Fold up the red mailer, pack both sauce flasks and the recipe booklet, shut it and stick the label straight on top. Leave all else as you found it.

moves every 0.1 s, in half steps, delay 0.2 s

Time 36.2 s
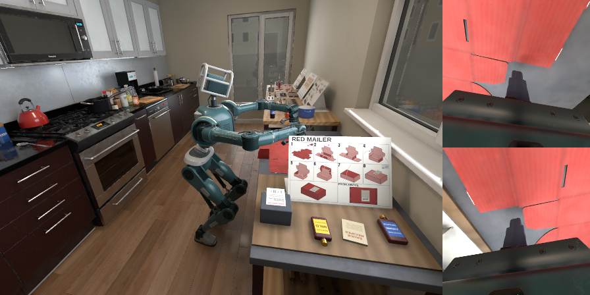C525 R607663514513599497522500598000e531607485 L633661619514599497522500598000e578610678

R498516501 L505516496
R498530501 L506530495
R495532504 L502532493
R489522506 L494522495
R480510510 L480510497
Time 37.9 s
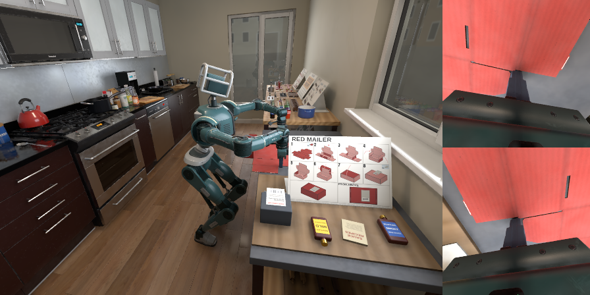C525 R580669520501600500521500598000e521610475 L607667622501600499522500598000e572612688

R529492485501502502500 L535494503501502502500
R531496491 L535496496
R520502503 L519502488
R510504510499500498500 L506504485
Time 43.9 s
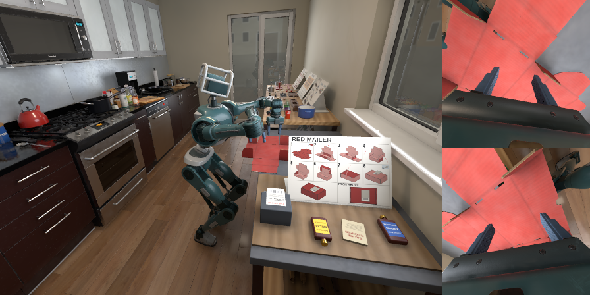C525 R552646570522598501418518554098e535594494 L587644597497600497599503510072e581604671

R464532528492466493500 L480528500502534499500e500504500
R477554520496478495500 L487546500502522499500e500512500
R492572509499490498500 L494564499502510499500
R498580501 L499572498
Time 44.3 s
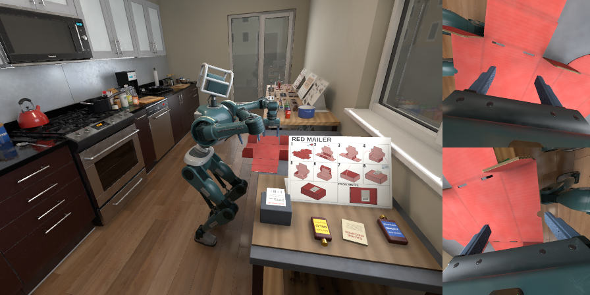C525 R543651577527596502407526527110e539593501 L582649597499600500598500480080e581605670

R502570499 L500568500
R502550499500500500500 L500558500
R503532500 L498548501
R503522500 L498540501
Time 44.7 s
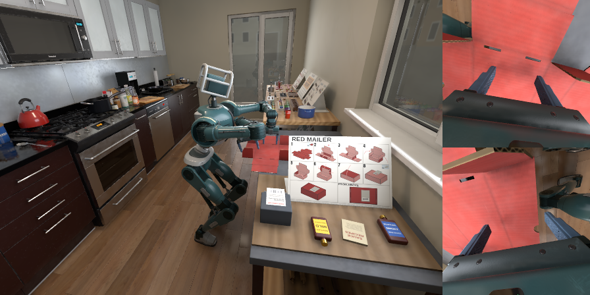C525 R542666577527596503406526524110e542602503 L582663597500600500597500478080e581611671

R502510499 L500528500
hold
hold
hold
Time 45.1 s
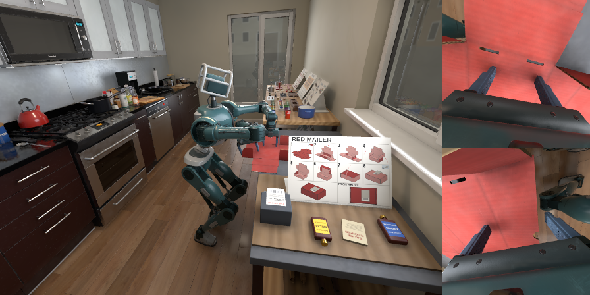C525 R542670577527596503406526524110e542604504 L582666597501600500598499478080e581614671

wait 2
R506498501
hold
R504500499
hold
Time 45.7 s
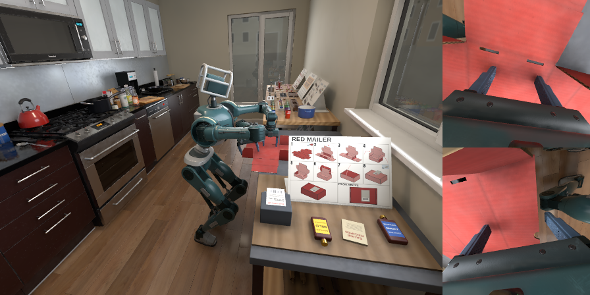C525 R543670577527596503406526524110e542605504 L582666597500600500598500478080e581614671

hold
R511500501500502500500
R520500503
R522500503500504500500
R522498503e501492504
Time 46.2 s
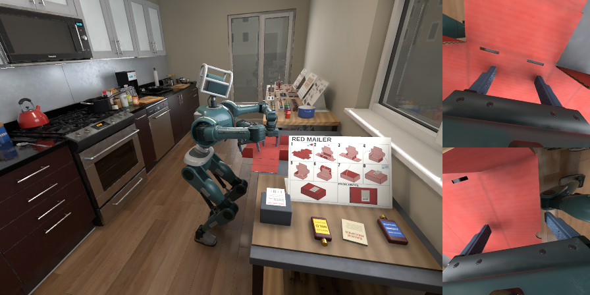C525 R544670577528596502407526525110e542604503 L582666597501600500598500478080e581614671

R516486501
R509472498500502500500
R513458497
R518450497
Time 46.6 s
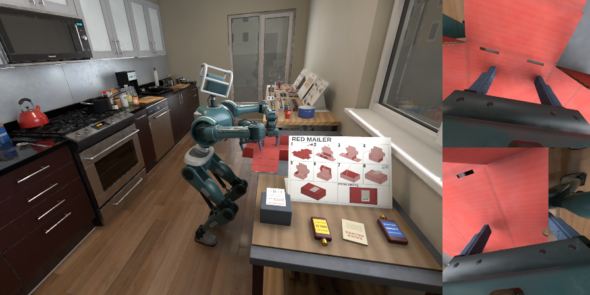C525 R547668578527596502407526526110e542603504 L582666597501600500598500478080e581614671

R526448495
R534450492501500502500
R541458491502500506500
R543472490504500512500
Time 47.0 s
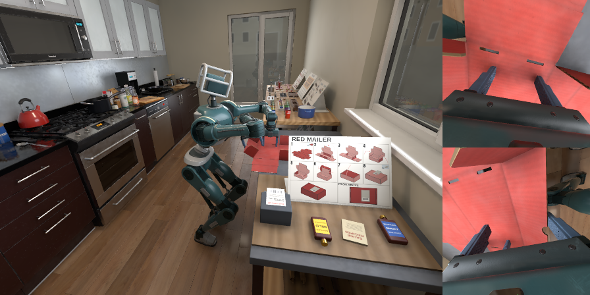C525 R550658577527596502407526526110e541598502 L582666597501600500598500478080e581614671

R543498490506500518500
R543524490507500522500
R540548489506500524500
R535560490506498521500
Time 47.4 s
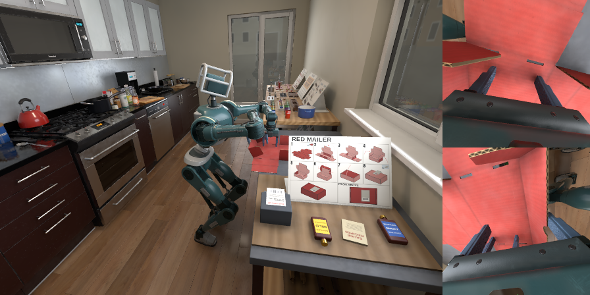C525 R557655575516599505404514526110e539598499 L582666597501600500598499478080e581614671

R530556492503498513500
R524548492502500506500
R516536495501500502500e501516502
R510528497e501508502
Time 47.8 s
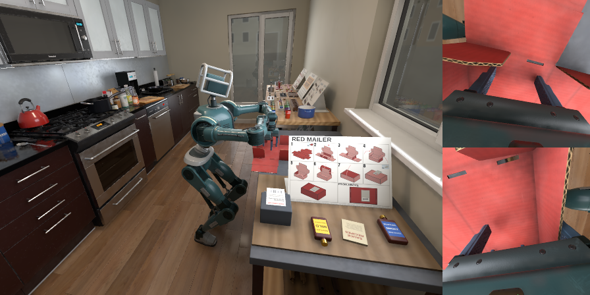C525 R563665574503600508403501525110e540607498 L582666597501600500598500478080e581614671

R507524500e501506502
R509528498 L500522500
R509528498 L498488501501502502500
L497450502
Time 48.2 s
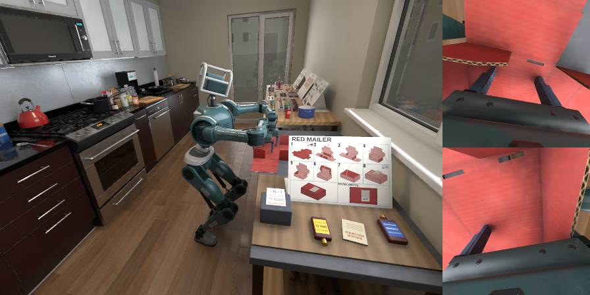C525 R564668574504600508403502526110e540608498 L582666597501600500598499478080e581613671

L501414502497504500500
R499526498 L504408502499504498506
L521426504500502500500
L542450505501502502515
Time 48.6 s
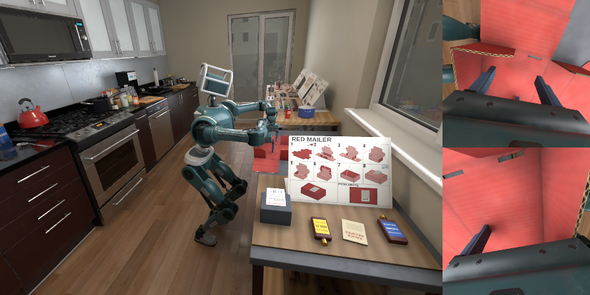C525 R565669574507600507404504526110e540608498 L581654597500600500597500475080e581609671

L567474509
L586496510501500502514
L591508510
L583516509500500500504e502502493
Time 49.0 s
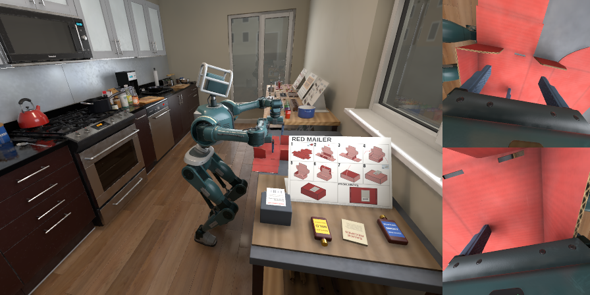C525 R565669574507599507404505526110e540608498 L591644599500600500597500474102e581605671

L558528506e502506496
L530540502e500512503
L511552501
L504554502
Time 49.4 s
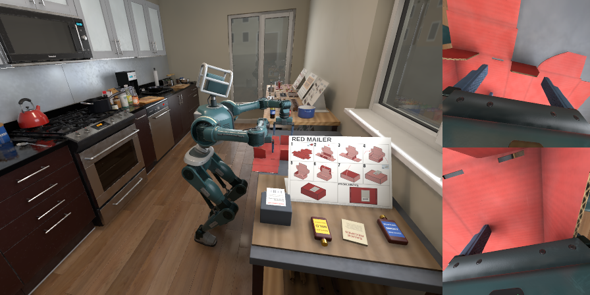C525 R565669574507599507404505526110e540608498 L605648600500600500597500474110e581606670

L502534499
L502514499
hold
hold
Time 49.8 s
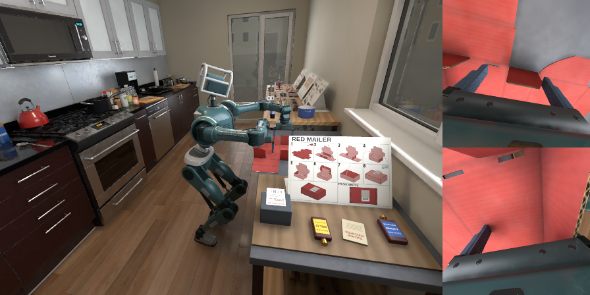C525 R565669574507599507404505526110e540608498 L606656601500600500597500475110e581610670

hold
hold
L504504499
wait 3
L497502500
L491502502
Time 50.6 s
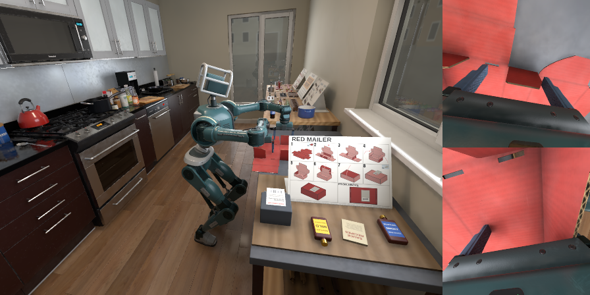C525 R565669574507599507404505526110e540608498 L606656601500600500597500475110e581610670

L488492504500500503500
L486484505501500504500
L482478506503500508500
L478478507503500508500
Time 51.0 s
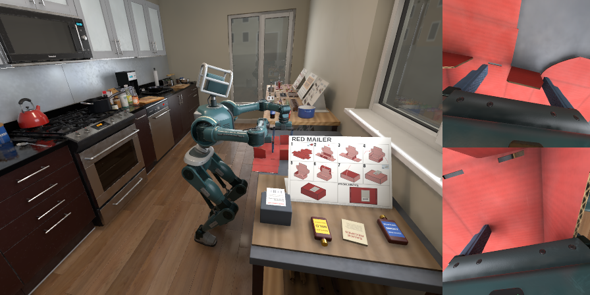C525 R565669574507599507404505526110e540608498 L604655601500600500597500475110e581609671

L474478505502500509500
L469480509503502510500
L467484510
L466490511503500508500
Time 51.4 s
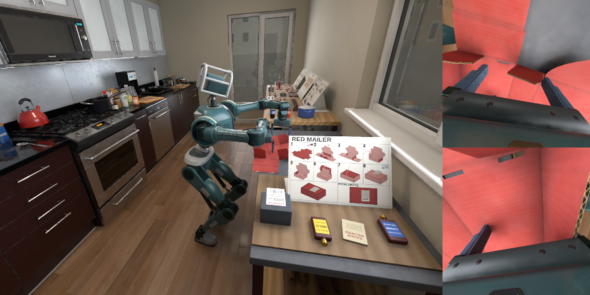C525 R565669574507599507404505526110e540608498 L600649602497600500597503475110e581607672

L463494511
L461498512
L463502511
L463506511
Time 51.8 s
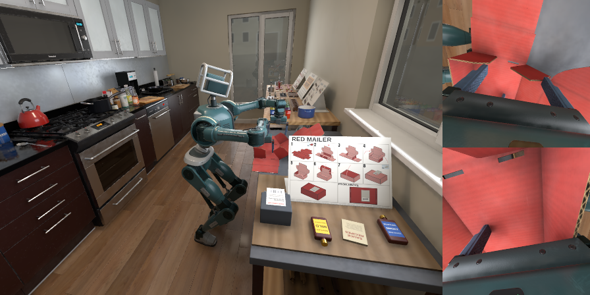C525 R565669574507599507404505526110e540608498 L594646604496600501597504475110e580606674

L467512510501502504500
L467516510501502502500
L472522509500500500500e492502516
L475524507500500500486e493500513
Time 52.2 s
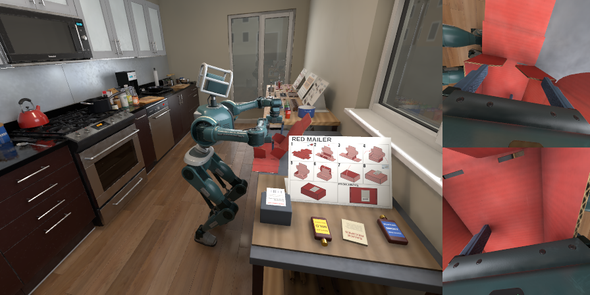C525 R565669574507599507404505526110e540608498 L587645605497600500597503475110e578606677

L484526505501500502500
L492528503502500503479
L500528503
L501528502502500506494
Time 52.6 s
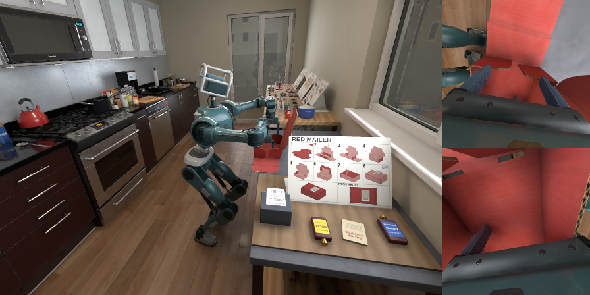C525 R565669574507599507404505526110e540609498 L583647606502600499597498475094e577605680

L501528502
L503528500
hold
hold
L502528503502500506494
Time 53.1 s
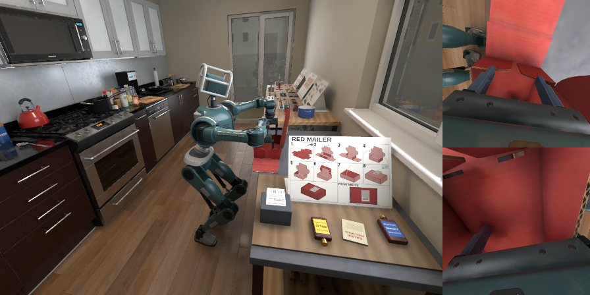C525 R565669574507599507404505526110e540609498 L582648607503600499597497475082e576606680

R497524500 L498530504502500506490
R494514499 L498528504502500506500
R488500501
R482474503 L499526506
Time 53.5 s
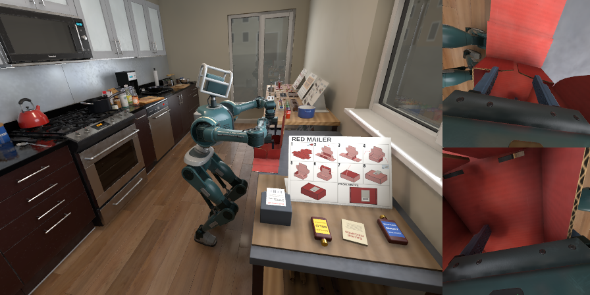C525 R565669574507599507403505526110e540609498 L582648607503600499597497475071e576606680

R482442506
R492418503501502504500e495450496
R499414498501506502492
R501432489502520499500
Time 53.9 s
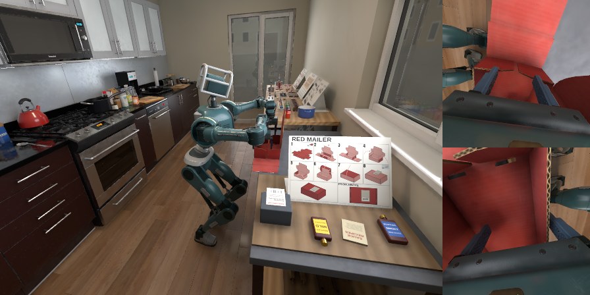C525 R562660574503600508403501525110e540606498 L582648607502600499597498475071e576606681

R501456479503538498484
R502478473505548496500
R502490470505554496488
R502496466504558495500
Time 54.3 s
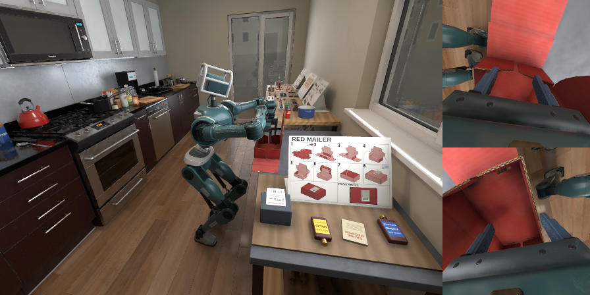C525 R562647571507599509410502544093e537597496 L582648607501600499597498475071e576606681

R500498464505562494487
R499500463505566494500
R501500462505566494487e475484474
R500500464505564494500e477480480
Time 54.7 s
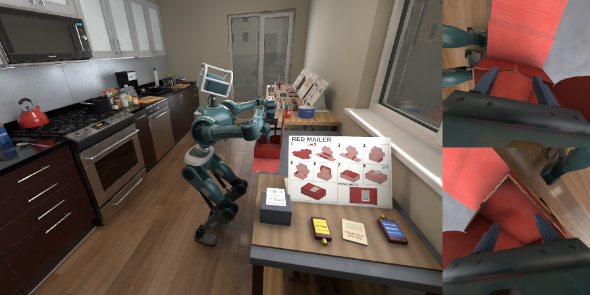C525 R562646564516598507438504578071e533595489 L582648607501600499597498475071e576606681

R500500464505564494487
R501500462505566494500
R499502460505564494489
R500506464506558495500
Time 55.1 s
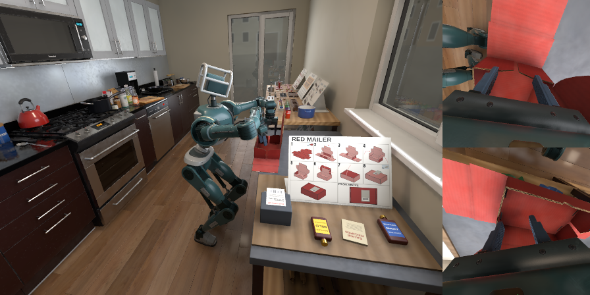C525 R561646556523597501481503598049e528592484 L582648607501600499597498475071e576606681

R504514469505550496495
R511540479502532499500
R519562488499514498495
R522572493500504500500
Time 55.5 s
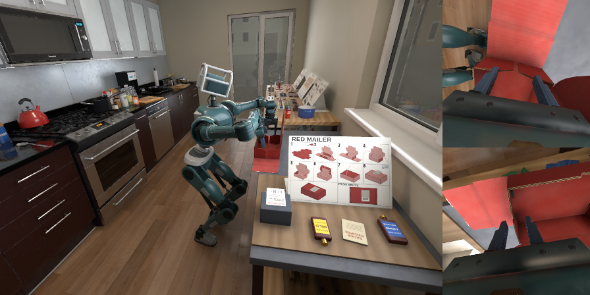C525 R561647548527596494521500598035e524592481 L582648607501600499597498475071e576606681

R522570496500502500487e509532498
R519560495e508524504
R514542499
R507524500
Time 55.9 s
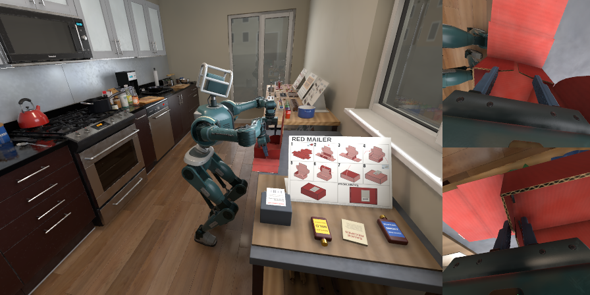C525 R565662547527596493525500597018e526599481 L582648607501600499597498475071e576606681

hold
R503502500
hold
hold
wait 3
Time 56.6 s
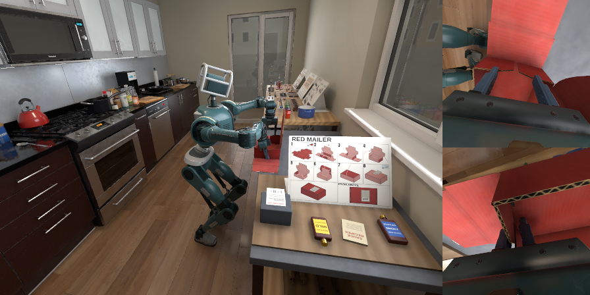C525 R566666547527596493525500597017e527602481 L582648607501600499597498475071e576606681

hold
R500504500500500500494
R500504500500500500490
hold
R500502500500500500495
R499502498
R499502498
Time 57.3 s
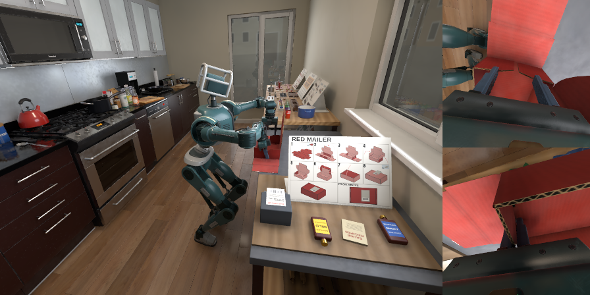C525 R566666547527596493525500597005e527602481 L582648607501600499597498475071e576606681

R499504498
R500508500
L501518502501500502500
R497508500 L501510502500500500500
R490508500 L494508502
R481508502 L485508504
